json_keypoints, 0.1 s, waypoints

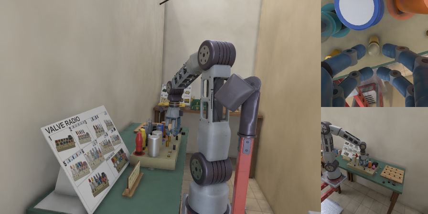R 503 -324 85, 0 0 -100, -31 -95 0, 20, tips 18 -18 146, 18 18 146, -18 10 143, -18 -10 143. Base. Camera 406 777 426, 15 -97 -18, -99 -16 4
{"arm": {"points": [502.8, -324.2, 204.7, 509.2, -304.8, 84.8, 496.6, -343.2, 84.7], "thumb": [18.1, -18.5, 146.2], "index": [18.4, 17.9, 146.0], "middle": [-18.4, 10.3, 142.9], "ring": [-18.4, -9.9, 142.9]}, "base": [0.0, 0.0, 0.000]}

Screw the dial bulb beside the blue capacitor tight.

{"arm": {"points": [503.9, -337.1, 204.9, 494.9, -317.5, 84.9, 512.7, -356.1, 84.8], "thumb": [18.1, -18.9, 146.2], "index": [18.4, 18.8, 146.1], "middle": [-18.4, 17.9, 146.1], "ring": [-18.4, -18.1, 145.8]}, "base": [0.0, -0.7, 0.000]}
